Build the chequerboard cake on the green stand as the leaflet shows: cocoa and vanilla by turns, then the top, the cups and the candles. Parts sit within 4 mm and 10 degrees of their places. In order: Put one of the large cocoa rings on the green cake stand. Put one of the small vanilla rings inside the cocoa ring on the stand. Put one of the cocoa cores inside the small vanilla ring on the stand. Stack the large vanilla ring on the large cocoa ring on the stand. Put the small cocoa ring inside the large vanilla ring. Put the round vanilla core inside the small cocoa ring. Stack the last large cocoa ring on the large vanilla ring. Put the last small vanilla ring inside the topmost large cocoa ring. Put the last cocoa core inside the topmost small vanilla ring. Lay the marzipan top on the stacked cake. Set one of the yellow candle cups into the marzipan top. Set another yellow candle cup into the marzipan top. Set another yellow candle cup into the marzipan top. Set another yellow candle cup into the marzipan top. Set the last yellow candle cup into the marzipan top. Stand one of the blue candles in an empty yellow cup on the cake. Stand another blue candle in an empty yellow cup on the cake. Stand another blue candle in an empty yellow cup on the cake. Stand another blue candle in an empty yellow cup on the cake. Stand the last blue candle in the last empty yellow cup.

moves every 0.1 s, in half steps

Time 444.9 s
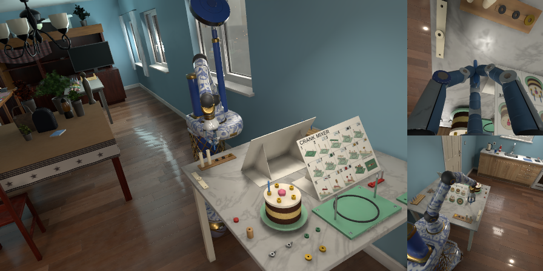C524 R486666589500600500598500518003t500491646i509505646m492504647e480563660

B493458510
B493456510
B492453511
B492450511
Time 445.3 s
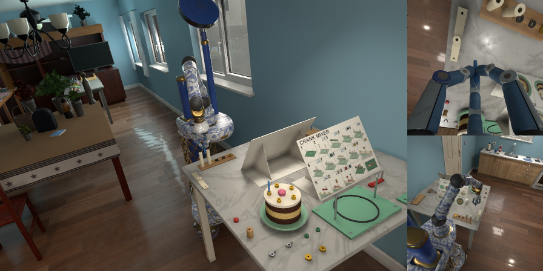C524 R471666583500600500598500521003t500491646i509505646m492504647e463563654

B492450511
B491448512
B491448512
B491447512
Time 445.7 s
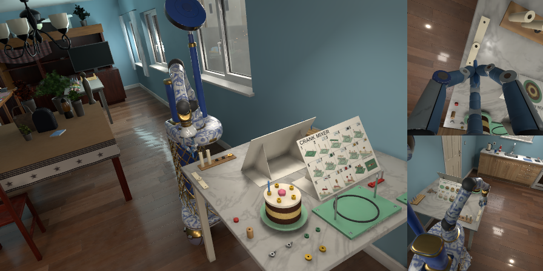C524 R454666576500600500597500525003t500491646i509505646m492504647e444563646

B491448511
B491448512
B492449512
B492452511
